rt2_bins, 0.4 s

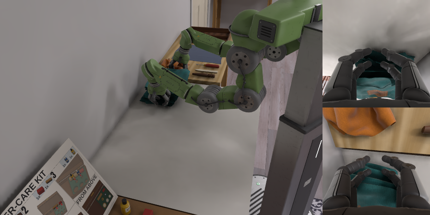R 704 65 66, 25 19 -95, -74 -60 -31, 26, tips 18 -21 147, 18 21 146, -18 21 146, -18 -21 147. L 526 295 56, 22 -30 -93, 78 63 -2, 22, tips 18 19 147, 18 -19 147, -18 -19 147, -18 19 146. Base. Camera -579 984 916, 70 -43 -57, -56 -83 -5

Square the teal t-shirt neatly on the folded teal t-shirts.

0 133 132 128 128 128 128 202 128 128 128 128 128 128 128 128 128 128 127 128 133 131 128 128 128 128 210 128 128 128 128 128 128 128 128 128 128 128 128 128 128 128
